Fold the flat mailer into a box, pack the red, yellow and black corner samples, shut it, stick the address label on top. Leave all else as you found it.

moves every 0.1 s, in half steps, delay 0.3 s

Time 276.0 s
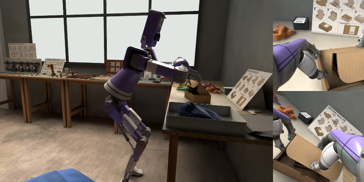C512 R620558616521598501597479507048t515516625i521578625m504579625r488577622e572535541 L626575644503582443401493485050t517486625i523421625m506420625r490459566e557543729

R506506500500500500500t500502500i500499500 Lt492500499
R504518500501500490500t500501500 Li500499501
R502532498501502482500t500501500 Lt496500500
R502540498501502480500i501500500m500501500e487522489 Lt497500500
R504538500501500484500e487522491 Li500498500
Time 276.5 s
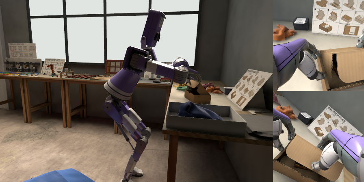C512 R620559616524597502597476507047t515515624i521577625m504578625r488576622e571536540 L626575644505582443401494484050t513486624i523421626m506420625r490459566e557543729

R506538500501500488500t500502500e488522493 Lt498500500
R506540500
R504534498498500504500t501502500i499500500 Lt498500500
R498528498499500516500 Lt499500500
R496520498498500528500 Li499498500
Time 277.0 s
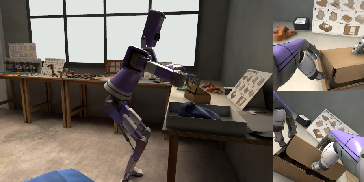C512 R620568616536593503593464506050t514513624i522578625m504579625r488576622e568542538 L626575644504582443401494484050t513486624i524421626m506420625r490459566e556543730

R498514498496500534500
R498506498496500538500t500503500 Lt500500501
R494506498498500538500 L500516496
R496502498498500534500t500499500i500501500m500499500r500505500 L498502500
R498504498498500530500t500498500i500502500e513484513 L498486506t501500500
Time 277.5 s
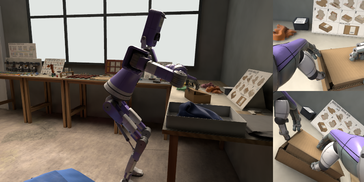C512 R617572616514599500599486507050t515515624i521579626m504581625r488576622e570541540 L626575644504582443401494484050t513486624i524421625m506420625r490459566e556543730

R500506498498500526500 L501470510
R498506500499500516500i500501500 L500472508i500501500
Rm500501500 Lt501500500i501501500
Ri501498500
R500500500
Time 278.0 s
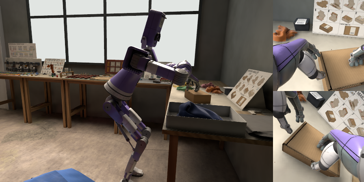C512 R616573615490599499599510507052t515514624i521582625m504580625r488580622e572538543 L626571646503583444402493484051t514486625i523419626m506420625r490459566e557540731

Ri501497500 Li500501500
hold
Ri500499500
Ri499500500
L500500500
R502502500500500502500 L500494502
R502506500500500506500 L500486504
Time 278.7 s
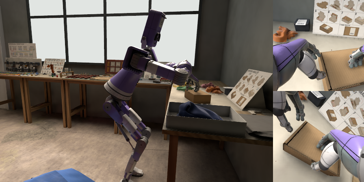C512 R615573615489599499599511507052t515514624i521580625m504581625r488580622e572538544 L626571646503583444402493484050t515486625i524421626m506420625r490459566e557540731

R500510498 L499472524
R498514498i500501500 L497458550
R498512500 L494448568
R498512500498500502500 L494446570
Ri500502500 L497460550
hold
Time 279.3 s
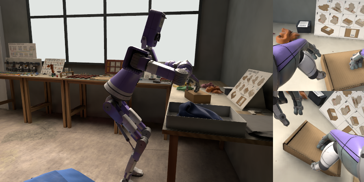C512 R616574615488599500599512507051t515514624i521579625m504581625r488580622e572539544 L625564653503583444402493484050t515485625i524421626m506420625r490459566e552527737

R498492498
R500466498i501502501m500500501
R510448493500492500500
R519450485502478496500i500499500
R529464476504468492500 L500500500
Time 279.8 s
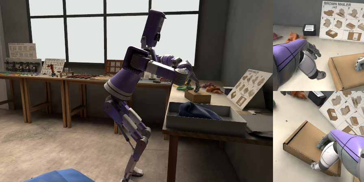C512 R615573615487599499599513507052t515514624i521581625m504581625r488580622e573537544 L625558661503583444402493484050t515485625i524421626m506420625r490459566e547513739

R532480472504466492500
R532488472504464492500
R530490472504462492500
R530492472504462492500e484494467
R530494472504464492500e486492471
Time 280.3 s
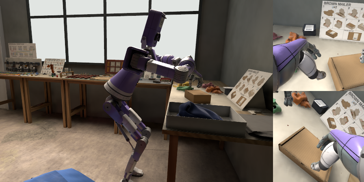C512 R622563610492600498595508529052t515514624i521580625m504581626r488580622e571534537 L625558661503583444402493484050t515485625i524421626m506420625r490459566e547513739

R528494472504464494500 L500500500
R526496472502462496500
R524498471502462496500
R520500471502462498500
R518500473500462500500
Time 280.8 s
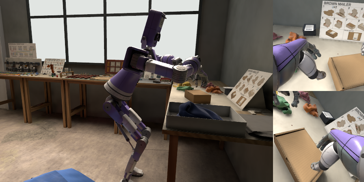C512 R629561603499600500581501559052t515514624i521580625m504581626r488580622e568532531 L625558661503583444402493484050t515485625i524421626m506420625r490459566e547513739

R518500473500462500500
R517500475500462500500
R514500473500462500500
R513500475500462498500
R511500475500462498500
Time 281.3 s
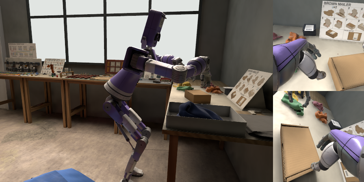C512 R635561596500600500556500583052t515514624i521580625m504581626r488580622e568532531 L625558661503583444402493484050t515485625i524421626m506420625r490459566e547513739

R509500477500462500500
R507500478500464500500
R505500484498474500500
R502500492498488500500
hold
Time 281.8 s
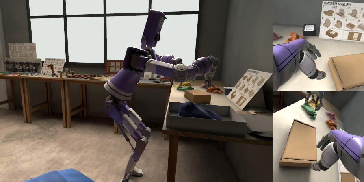C512 R637561590500600501526499597052t515514624i521580625m504581626r488580622e571530535 L625558661503583444402493484050t515485625i524421626m506420625r490459566e547513739

hold
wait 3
L500500498
hold
hold
hold
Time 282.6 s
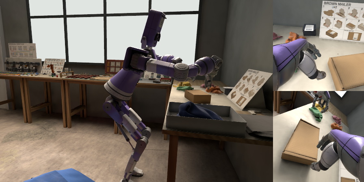C512 R638561588500600500517500598052t515514624i521580625m504581626r488580622e571530536 L625558661503583444402493484050t515485625i524421626m506420625r490459566e547513739

L530498506509500487500
L561496510517500475500
L579498511520500467500
L579500511522498467500
L579498511522498465500
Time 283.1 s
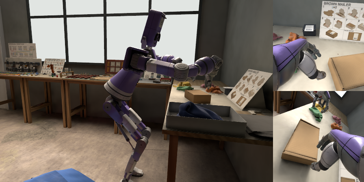C512 R638561588500600500518500598052t515514624i521580625m504581626r488580622e571530536 L629558661507584447401499484050t515485625i524421626m506421625r490459566e550521738

L579498513522498465500
L581500513522498467500e530544472
L581502513522498467500e530544468
L583504513522498465500e528548464
L581508513522496465500e526550462
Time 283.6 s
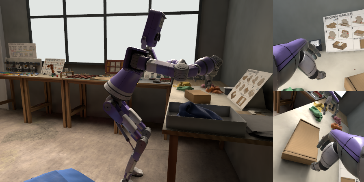C512 R638561588500600500518500598052t515514624i521580625m504581626r488580622e571530536 L650557665533587463406530486050t515485625i524421626m506421625r490459566e558538731

L579514515522496467500
L579522517522496467500
L579532517522498465500
L579538515522498465500
L581546511522500465500
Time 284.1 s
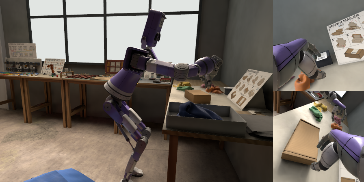C512 R638561588500600500518500598052t515514624i521580625m504581626r488580622e571530536 L671559669557579480418557493050t515485625i524421626m506421625r490459566e565549721

L579548507520500465500
L566548502512500467500
L554548499502500468500
L546548497499498476500
L548546495
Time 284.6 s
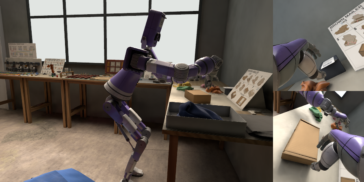C512 R638561588500600500518500598052t515514624i521580625m504581626r488580622e571530536 L692568673579561493439579505050t515485625i524421626m506421625r490459566e570566701

L542524494500500498500
L524508495
R500500500
hold
hold
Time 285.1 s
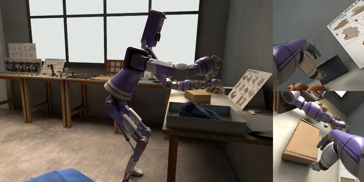C512 R638561588500600500518500598052t515514624i521580625m504581626r488580622e571530536 L704576671586550492450586505050t515485625i524421626m506421625r490459566e577570677

L520498503500498500500t500495500i500505500m500504500
L540494502
L544494495t500495500i500505500m500504500
L534498494t500495500i500506500m500504500
L518500497t500496500i500506500m500504501
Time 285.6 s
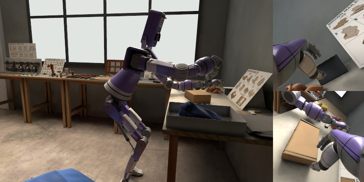C512 R638561588500600500518500598052t515514624i521580625m504581626r488580622e571530536 L707576672586550493450587504045t515483625i524424626m506423625r490459566e582566674

Lt500496500i500506500m501504501
Lt500495500i500506500m501505500
Lt500495500i500506500m500506500
Lt500495500i500506500m500506500
Lt500495500i500506500m500506500
